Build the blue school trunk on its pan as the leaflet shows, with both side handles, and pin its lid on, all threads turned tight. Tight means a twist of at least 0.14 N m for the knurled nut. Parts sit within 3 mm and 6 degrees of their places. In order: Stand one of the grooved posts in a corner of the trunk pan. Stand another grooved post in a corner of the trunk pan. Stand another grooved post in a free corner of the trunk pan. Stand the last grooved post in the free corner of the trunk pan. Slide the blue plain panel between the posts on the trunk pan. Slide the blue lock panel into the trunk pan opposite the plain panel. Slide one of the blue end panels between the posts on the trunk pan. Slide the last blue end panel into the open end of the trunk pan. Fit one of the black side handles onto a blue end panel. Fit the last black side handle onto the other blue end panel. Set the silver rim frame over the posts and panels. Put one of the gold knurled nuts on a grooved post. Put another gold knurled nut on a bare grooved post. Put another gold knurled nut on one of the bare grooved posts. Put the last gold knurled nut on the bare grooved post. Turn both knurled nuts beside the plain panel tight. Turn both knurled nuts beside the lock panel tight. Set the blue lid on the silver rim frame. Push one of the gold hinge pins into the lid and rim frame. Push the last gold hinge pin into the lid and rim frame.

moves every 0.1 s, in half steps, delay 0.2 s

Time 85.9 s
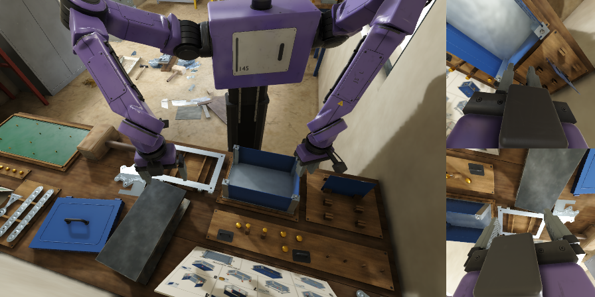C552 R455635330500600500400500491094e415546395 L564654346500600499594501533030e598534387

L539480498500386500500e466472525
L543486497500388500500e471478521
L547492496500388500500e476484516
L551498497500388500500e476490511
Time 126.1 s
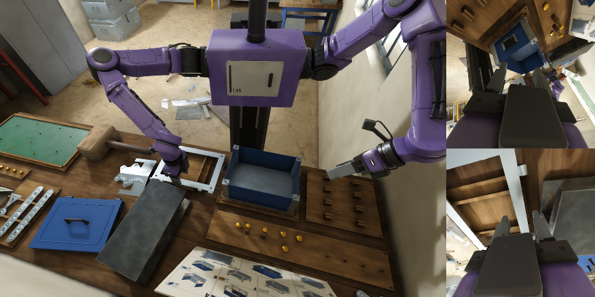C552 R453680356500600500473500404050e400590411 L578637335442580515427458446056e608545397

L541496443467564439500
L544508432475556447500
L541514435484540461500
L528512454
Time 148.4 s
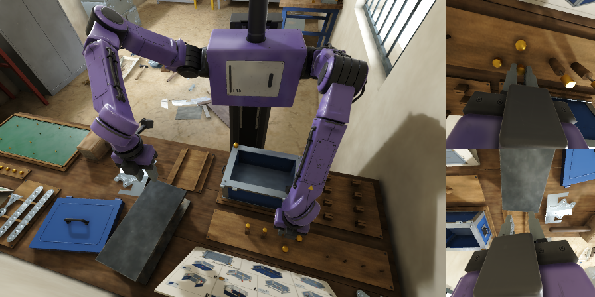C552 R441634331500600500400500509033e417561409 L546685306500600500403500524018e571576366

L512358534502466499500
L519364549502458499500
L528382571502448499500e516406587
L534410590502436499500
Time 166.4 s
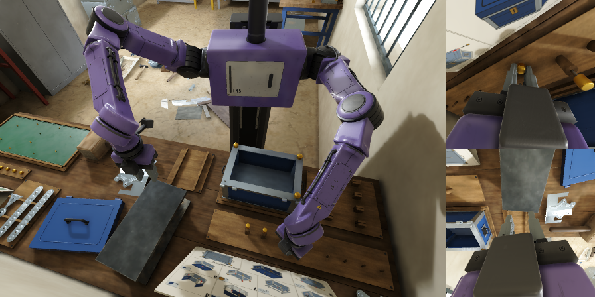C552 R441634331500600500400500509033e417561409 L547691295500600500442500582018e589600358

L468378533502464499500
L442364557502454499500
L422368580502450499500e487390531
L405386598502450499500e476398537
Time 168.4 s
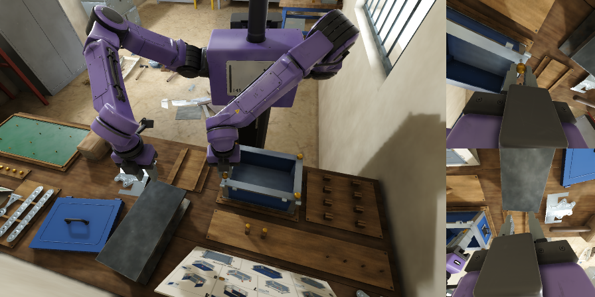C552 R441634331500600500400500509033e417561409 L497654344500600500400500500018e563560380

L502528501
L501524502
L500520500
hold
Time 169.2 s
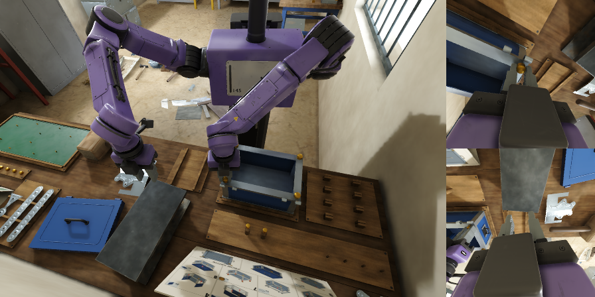C552 R441634331500600500400500509033e417561409 L497660344500600500400500500018e561562379

L500502500
L500504500500506500500
L502506501500536500500
L504502501500574500500e527518473
L506502500500602500500
L506502498500616500500
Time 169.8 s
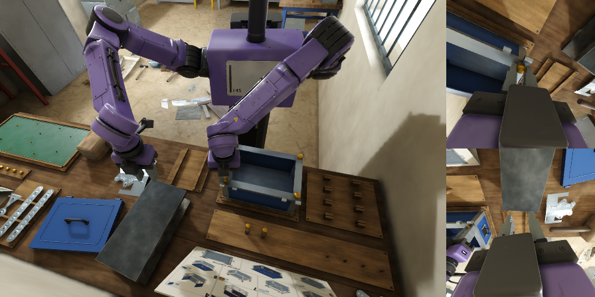C552 R441634331500600500400500509033e417561409 L497660344500600500400500501018e561563378

L506502498502622499500e540536461
L505502496500616500500
L503502497500586500500
hold
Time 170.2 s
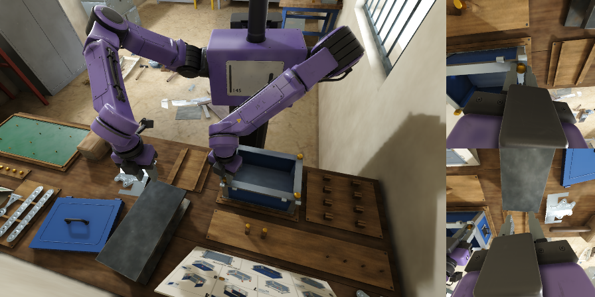C552 R441634331500600500400500509033e417561409 L498660344500600499419501559018e567567373

hold
hold
hold
hold
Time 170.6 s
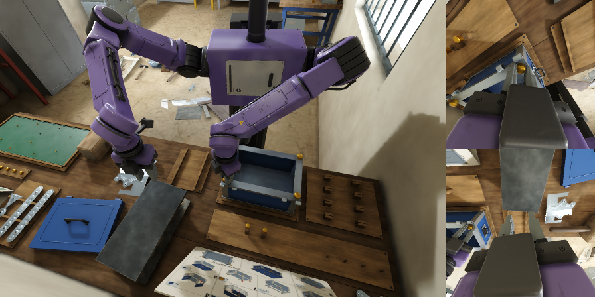C552 R441634331500600500400500509033e417561409 L498660343500600499446500584018e570570370

R543514510500488500494 L500502500502500499515
R586528520500478500500 L500500500
R622542530500474500500e528492475 L502486499
R638544533500476500500e536490468 L506468500500494500494
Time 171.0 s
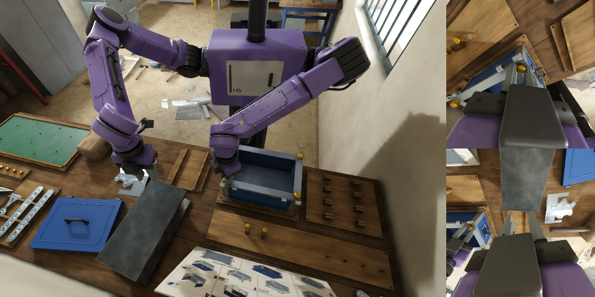C552 R442635331500600500400500508028e417561409 L498660343500600500447500585032e570570370

R643546536500478500500e543490462 L520454496500466500500
R643546536500480500500e554488456 L535448491500434500500
R643548536499482498500e561490454 L566454482500408500500
R643548536499482498500e568494450 L597464475500396500500
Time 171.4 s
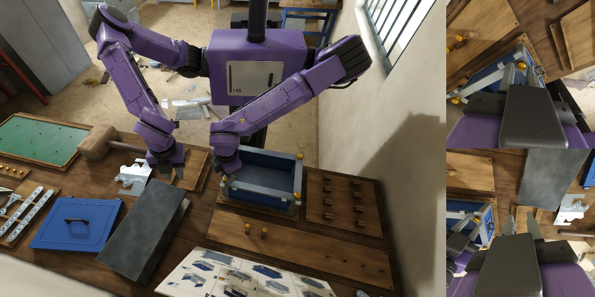C552 R462642336499600500400499494027e422559404 L499657343500600500443500582027e571568371

R643548536499476498500e572498449 L629478465500392500500
R636546534499472498500e572504449 L649490461500390500500
R600534526501478498500 L661500457500392500500
L661508457502392499500
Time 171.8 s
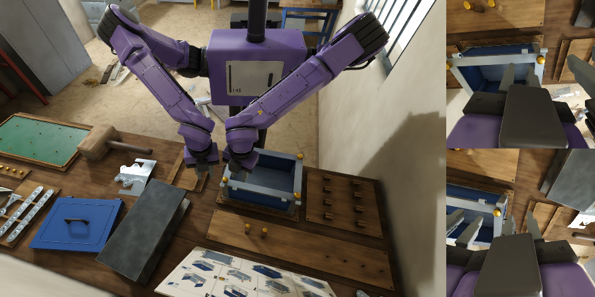C552 R484649342499600500401499484027e433558397 L512651340500600500409500542027e579559376

R521506506499494498500 L653512460502392499500e561474529
L638514464502390499500e546480526
L610512470499390498500e522482523
L581510479499396498500
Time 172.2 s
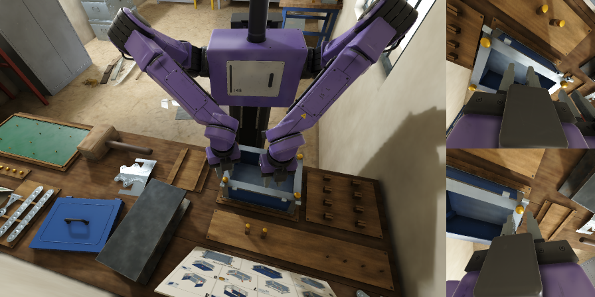C552 R497653345500600500403500474027e440558392 L537651333499600500401499483027e590552381

L548506487499424498500
hold
hold
hold
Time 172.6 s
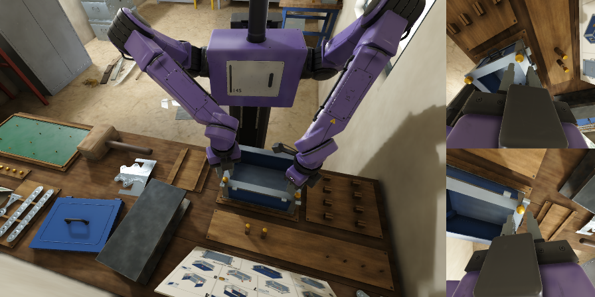C552 R497653345500600500404500474027e440558392 L553653329500600500426500433027e593550385

hold
hold
R498514501 L500514500
R498528501 L500528500
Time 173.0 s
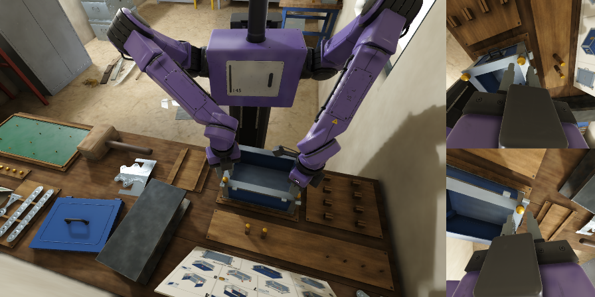C552 R497653345500600500404500474027e440558392 L553653329500600500431500428027e592549385

R498540501 L500540500
R500540500 L499542498
R500530500 L499532498
R501520502500508500473 L500520500500508500473
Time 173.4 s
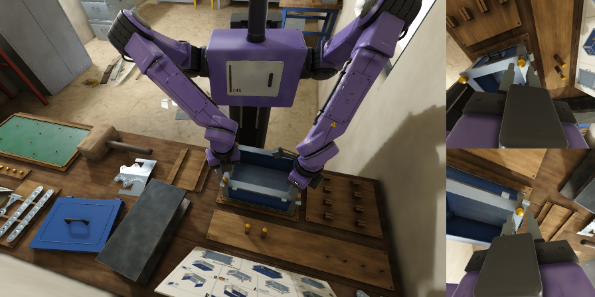C552 R496657345500600500404500474027e440559391 L553657329500600500431500428027e591550384

R502510501500544500500e519492500 L503508503500544500500
R507504502500586500500e540476507 L506502506500586500500
R511504501500620500500 L508502506500620500500
R512504498500638500500 L510500505501636502500e578534480
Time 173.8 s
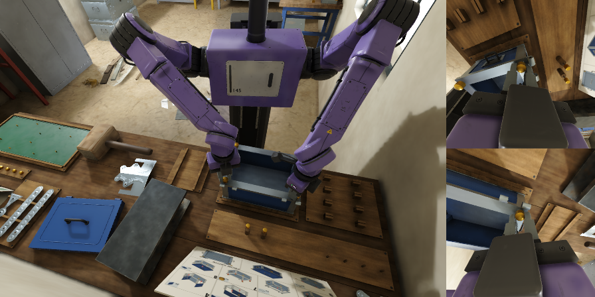C552 R496660345500600500403500476018e442560390 L554661329500600500429500429018e591552382

R511504496500644500500 L511500503501644502500e581542479
R511504495500646500500 L513500500501646502500e580548480
R508504493500646500500 L512500498500646500500e572550482
R508504491500638500500 L511500496500638500500e562550483
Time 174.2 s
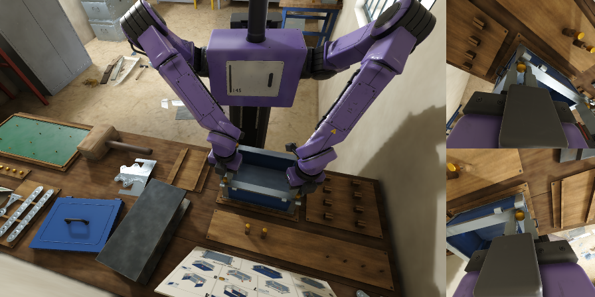C552 R498660345500600500411500546018e452554392 L555661330500600500400500494018e601557379

R504504493500602500500 L507500496500600500500
R503504495500552500510 L504500499500550500510
R501504502500482500509 L498500501500480500509
R497502505500422500500e455514489 L495500504500422500500e469474507
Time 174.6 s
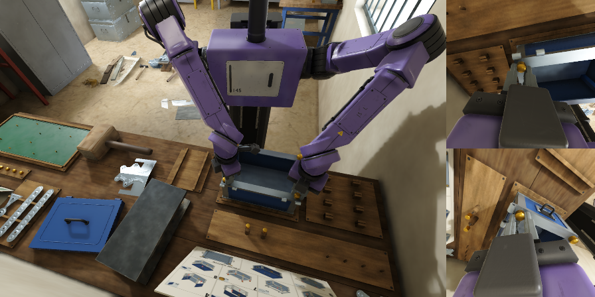C552 R499660344499600500465500594018e463550395 L557661329500600500422500563018e612564377

R494498508499382498500 L491500505500382500500
R490498509499364498500 L489498504500364500500
R490500507499358498500e419532481 L488498502502358499500e432458517
R489500505500356500500e421538480 L489498499500356500500e429462515
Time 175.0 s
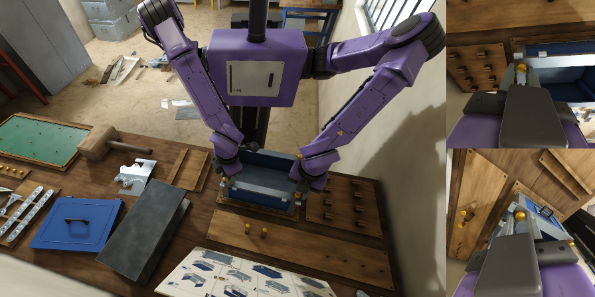C552 R499661344499600500443499582027e460551394 L556661329500600500409500541027e609561378

R490500501500356500500e423544480 L491500497500356500500e427468516
R489500499500364500500e432544483 L490500495500362500500e430472517
R489500499500402500500e452534487 L493500496500400500500
R494500500500450500473e475518495 L495498497500450500473
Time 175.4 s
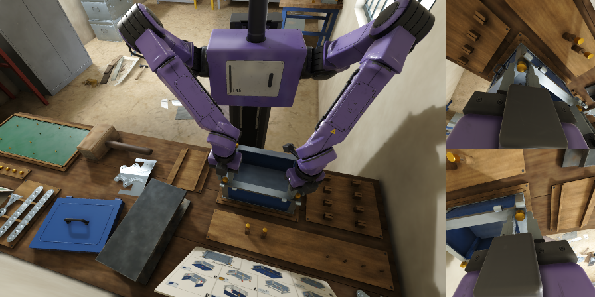C552 R498661345500600500401500517027e447557391 L554661330500600500406500465027e597555380

R502500501500522500500 L502500501500522500500
R508500500501580502500e538472509 L507500504500580500500
R510500499501620502500e561460515 L512500505500620500500
R512500498501638502500e570458516 L514500504500636500500
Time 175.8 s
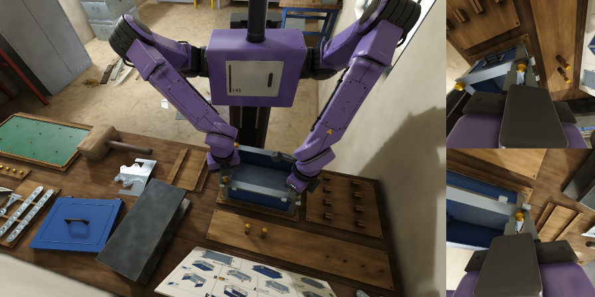C552 R496661345500600500402500479018e442560389 L553661329500600500427500432018e592553382

R511500496498642501500e575460519 L513500502500642500500
R511500495498644501500e577464520 L515500500500644500500
R510500493498644501500e579470520 L513500496500644500500
R508500491500636500500 L511500495500636500500
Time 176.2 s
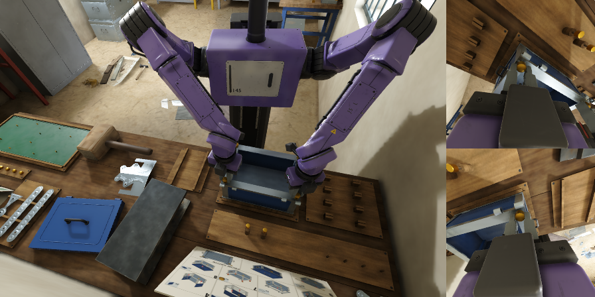C552 R498661345500600501412500547018e451554392 L555661330500600500400500494018e602557379

R506498492500600500500 L509500495500598500500
R503498497500550500510 L503500497500550500510
R501498502500478500509 L498500501500478500500e494496502
R497500505498420501500 L495500504500420500500
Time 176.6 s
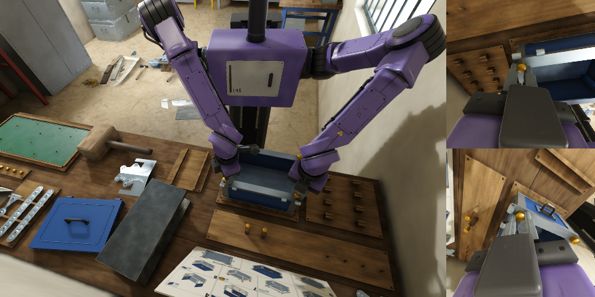C552 R499661344500600500466500594018e463550395 L557661329500600500422500563017e612564377

R492500509500380500500e437520484 L489500505500380500500
R490500509500364500500e425528481 L487498504500364500500
R490500507500358500500e420534478 L488498502500358500500
R489500504500356500500e423540480 L489500499500356500500
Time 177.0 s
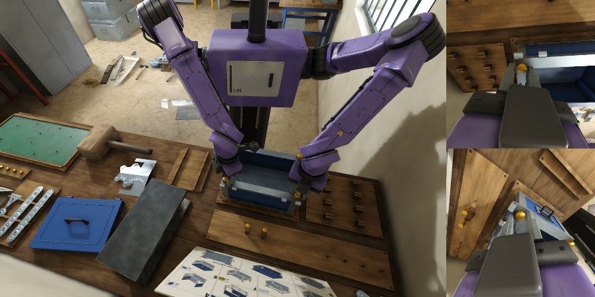C552 R499661344500600500443500582027e459551394 L556661329500600500409500541027e609561378

R488500502500356500500e425544481 L491500497500356500500
R487500500500364500500e432544483 L492500494500364500500
R492500500500400500500e450534488 L494498495500400500500
R496500499500450500473 L497498497500450500472
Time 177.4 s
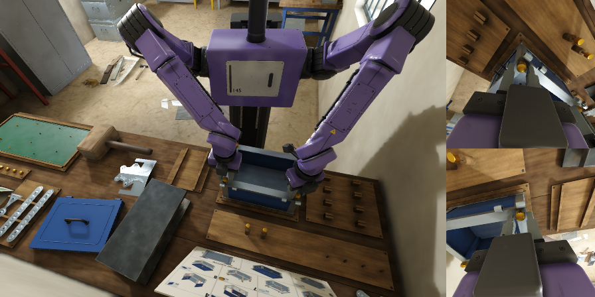C552 R498661345500600500402500517027e447557391 L554661330500600500407500464027e597555380

R502500501500522500500 L502500501500520500500
R508500500500580500500 L507500504500580500500
R510500499500620500500e559460515 L510500505500620500500e566528484
R512500498500638500500e570460516 L512500505500638500500e578536482
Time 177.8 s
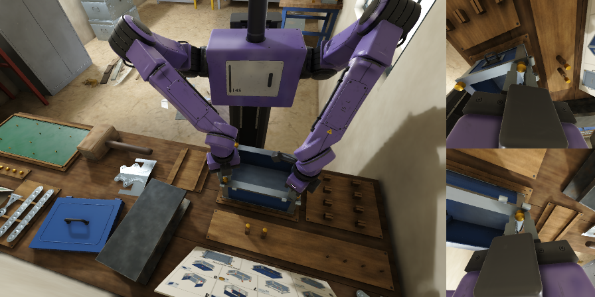C552 R496661345500600500403500477018e441561389 L553661329500600500428500430018e592552381

R511500495501644502500e574462517 L513500502500642500500e580542482
R510500493501644502500e577466518 L513500500500644500500
R510500491499644502500e579470518 L512500498500644500500
R507500489499636502500 L511500496500636500500
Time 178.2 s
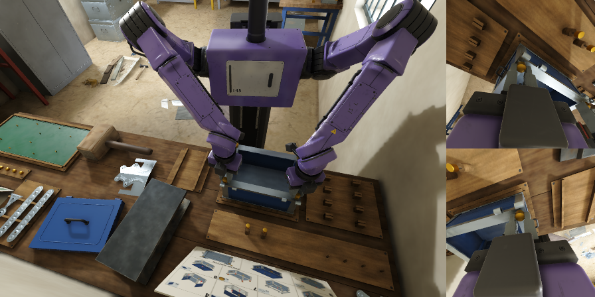C552 R498661345500600501412500547018e451554392 L555661330500600500400500494017e602557379

R504500493498600501500 L509500495500600500500
hold
hold
hold
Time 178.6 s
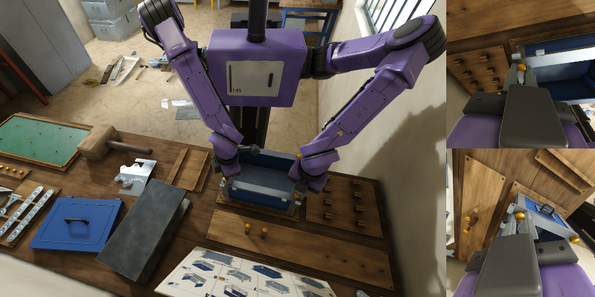C552 R499661343500600501466499594018e463550394 L557661329500600500422500563017e612564377

L500500500500502500500
hold
hold
R499500504500456500510 L499500502500456500510
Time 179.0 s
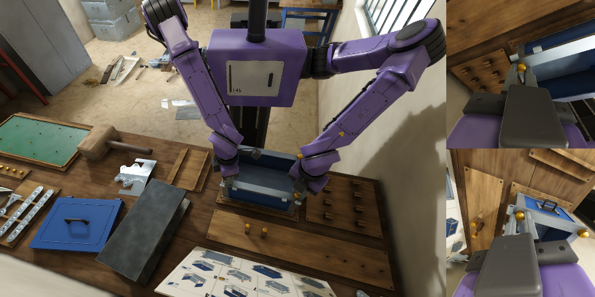C552 R499661343500600500475500597018e464550395 L557661329500600500429500571017e613565376

R498500507500412500500 L495500504500412500500e467470510
R494500508500376500500 L491500505500376500500
R492500509500362500500e423528482 L487498504500362500500
R490500507500358500500e421534480 L486498502500356500500
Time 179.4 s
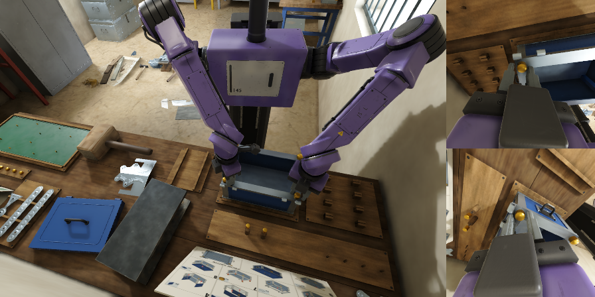C552 R499661344500600500458500591028e462550394 L557661329500600500418500557027e611563377

R489500505500358500500e421540480 L489498499500356500500
R488498502500358500500e424544484 L491500497500356500500
R489498499500364500500e431544486 L492500494500364500500
R491500499500400500500 L494500495500400500500
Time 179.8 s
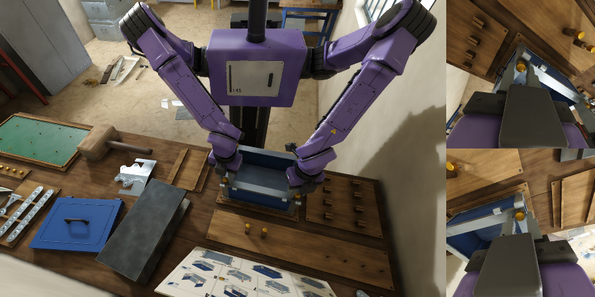C552 R498661345500600500404500527028e450555391 L554661330500600500403500474027e600556379

R496500499500450500472 L497498497500450500472
R502500501500522500500 L502500501500520500500
R509500501500580500500e538472509 L506500505501580502500e546516488
R511500501500620500500e558460513 L510500505501620502500
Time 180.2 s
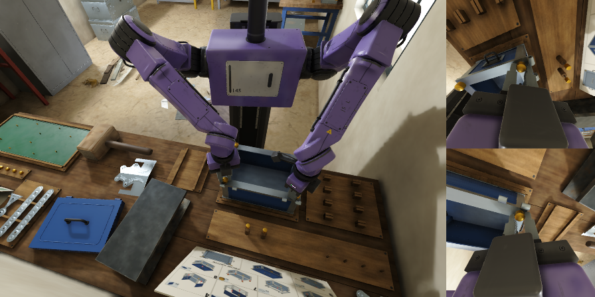C552 R496661345500600500403500477018e441561389 L553661329500600500428500430018e591553382

R512500498500638500500e568458517 L512500505500638500500
R511500496500642500500e574462517 L513500502500642500500
R511500495500644500500e577466518 L513500500500644500500
R510500493500644500500e579470520 L512500498500644500500
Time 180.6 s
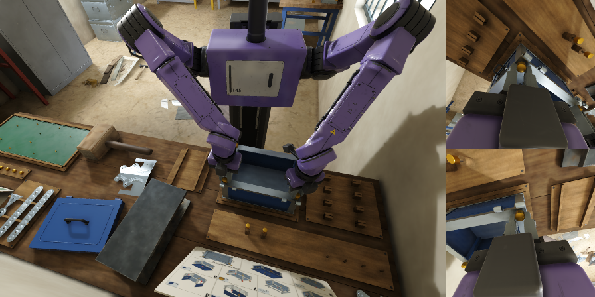C552 R498661345500600500407500537018e448556391 L555661330500600500401500485018e599556380

R508500491500638500500e575476519 L511500496500636500500
R506500492499600502500e557484514 L509500495500598500500
R503500497499550502510e529492506 L506500498500550500510
R501500502498478501509 L500500500500480500509
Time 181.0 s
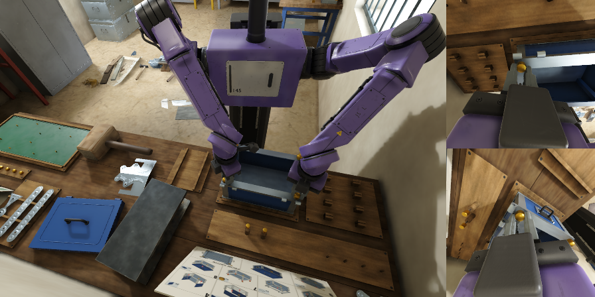C552 R499661344500600501452500588018e460551394 L556661329500600500414500551018e610563377

R497498505500420500500 L495500504500420500500
R494500508500380500500 L489498505500380500500e450460513
R490500509500364500500 L487498504500362500500e442458516
R490500507500358500500 L488498502500358500500e436460517
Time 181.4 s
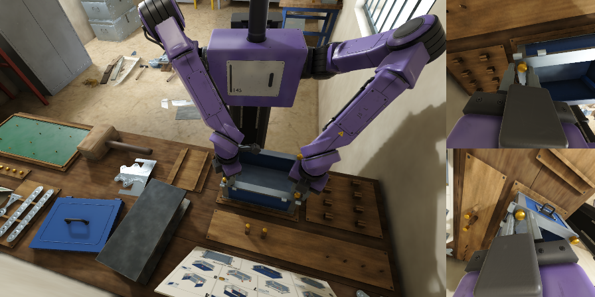C552 R500661344500600500458500591027e462550394 L557661329500600500418500557027e611563377

R489500505500356500500 L489500499500356500500e430460517
R488498502500356500500 L491500497500356500500e426464518
R487500500500364500500 L490500495500362500500e430470517
R489500499500400500500 L492498494500400500500e449480511
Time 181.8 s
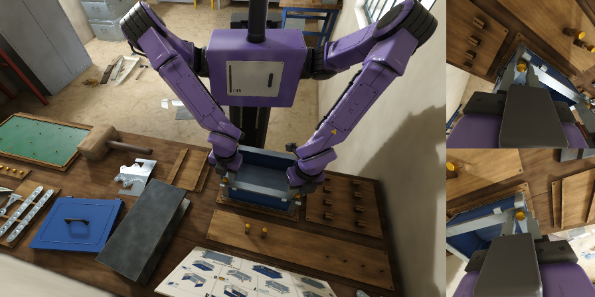C552 R498661345500600500404500527027e450555391 L555661330500600500403500474027e601557379

R496500499500450500473 L497498497500450500473
R502500501500522500500 L502500501500522500500
R509500501500580500500e538474507 L507500504500580500500
R511500501500620500500e558462513 L510500505500620500500
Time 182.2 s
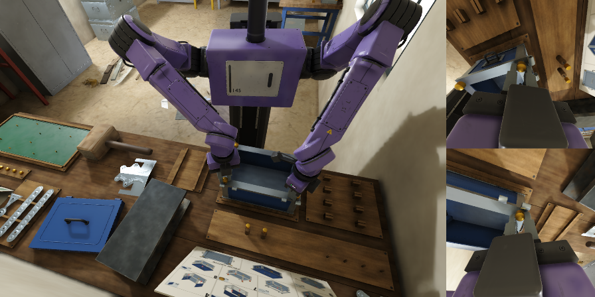C552 R496661345500600500403500477018e441561389 L553661329500600500429500430018e592553381

R512500498500638500500e567460515 L512500505500638500500
R511500496500642500500e574462517 L513500502501642502500
R511500495500644500500e577466518 L513500500501644502500
R510500493500644500500e579470520 L512500498501644502500
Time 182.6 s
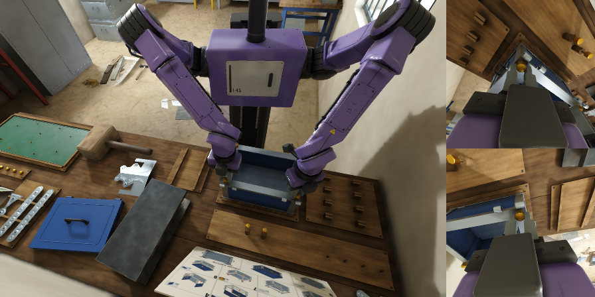C552 R498661345500600500404500528018e448556391 L554661329501600500403501475018e599556380

R508500491500636500500e575476519 L511500496500636500500
R506500492500600500500e554484513 L509500495500600500500
R503500497500550500510e527492506 L506500498500550500510
R501500502500480500509 L500500500500480500509
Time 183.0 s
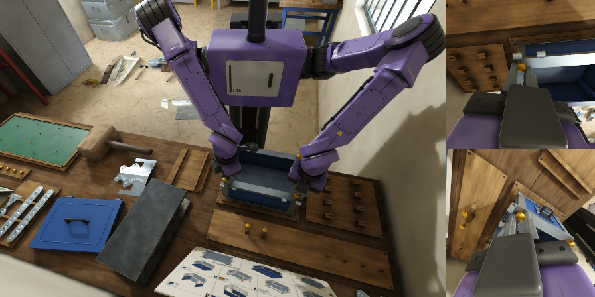C552 R499661344500600500460500592018e460551394 L556661329500600500419500558018e611563377

R497498505500420500500 L493500504500420500500
R494498508500380500500e435520484 L489500505500380500500e450458513
R490500507500362500500e423528482 L487498504500362500500e442456516
R490500507500358500500e419536481 L488498502500356500500e436458517
